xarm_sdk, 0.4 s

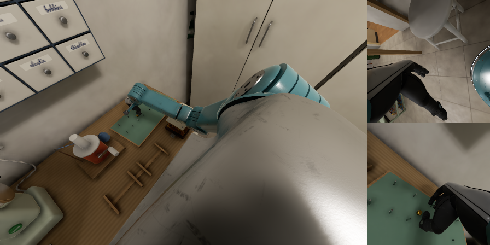R 581 -274 809, 0 0 -100, 99 -15 0, 12, tips 17 28 106, 18 66 108, 6 43 74. L 103 306 611, -63 -10 -77, -52 -68 51, 96, tips 15 12 123, 21 -106 124, 4 -106 125. Base. Camera 103 -59 1363, 31 -46 -83, -83 -56 0
right.set_servo_cartesian([581.2, -274.3, 809.2, -179.8, -0.2, 81.5])
right.set_gripper_position(106)
right.move_thumb(17.0, 27.7, 106.3)
right.move_index(17.5, 66.1, 108.2)
right.move_middle(6.2, 43.4, 73.7)
left.set_servo_cartesian([102.9, 305.9, 611.0, 146.1, 22.6, -51.5])
left.set_gripper_position(850)
left.move_thumb(15.2, 11.9, 123.1)
left.move_index(21.2, -105.6, 124.2)
left.move_middle(4.1, -106.2, 125.3)
base.move(0.0, 0.0, 0.0)

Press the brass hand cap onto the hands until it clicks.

right.set_servo_cartesian([580.8, -275.7, 786.5, -179.8, -0.2, 81.5])
right.set_gripper_position(107)
right.move_thumb(17.0, 27.9, 106.2)
right.move_index(17.1, 66.7, 108.1)
right.move_middle(6.2, 44.0, 73.4)
base.move(-0.1, -0.1, 0.0)
